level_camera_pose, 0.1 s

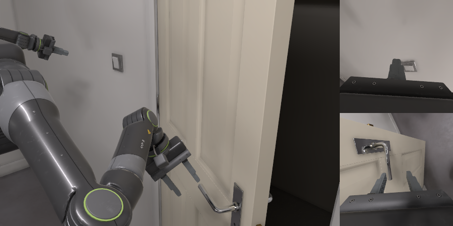R 39 467 683, 53 84 8, -81 53 -26, 50. L -525 283 1559, 76 38 53, 51 -85 -12, 0. Camera 1525, 0 36 93, 100 1 0
R510617421553584508419553474050 L369571640576538553551415488000

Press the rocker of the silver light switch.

L371573637576534556546412491000
